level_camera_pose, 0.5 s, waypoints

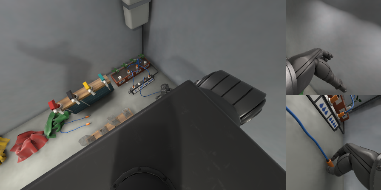R 198 770 391, 39 92 8, -20 0 98, 12, tips 13 22 104, 12 56 106, 5 37 62, -9 34 56, -18 33 50. L -447 74 101, 3 31 95, 100 3 -4, 81, tips 13 10 103, 18 -89 104, 3 -89 105, -11 -90 102, -24 -88 86. Base. Head -34 66. Camera 784, 0 91 41, 100 0 0
R550692348539592508480500598012t500500500i500500500m500500500r500500500l500500500 L388518275503531595600503496081t500500500i500500500m500500500r500500500l500500500 B500500500 E500500

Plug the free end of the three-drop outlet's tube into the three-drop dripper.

R549693348571569510486500599012 L388519275503531595600503495081
